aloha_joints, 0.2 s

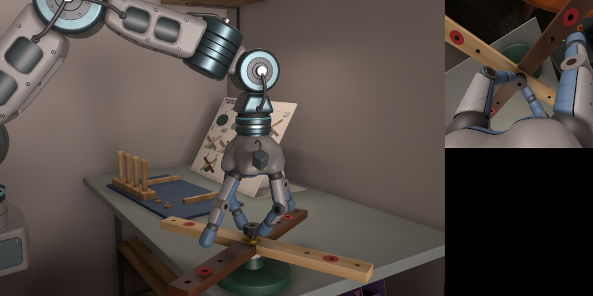R joints 93 -64 32 85 0 63 -125, 438 -381 95, 0 0 -100, -10 99 0, 24, tips 0 -21 156, 113 0 147, 0 22 156, -113 0 146. Torso joints 542. Camera -59 -867 353, 65 74 -17, 75 -66 -1
[1.619, -1.110, 0.565, 1.482, -0.004, 1.093, -2.179, 0.15, 0.000, -0.021, 0.156, 0.113, 0.000, 0.147, 0.000, 0.022, 0.156, -0.113, 0.000, 0.146, 0.542]

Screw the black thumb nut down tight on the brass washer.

[1.580, -1.064, 0.540, 1.519, -0.002, 1.080, -1.717, 0.06, 0.000, -0.009, 0.149, 0.106, 0.000, 0.152, 0.000, 0.002, 0.145, -0.106, 0.000, 0.151, 0.542]
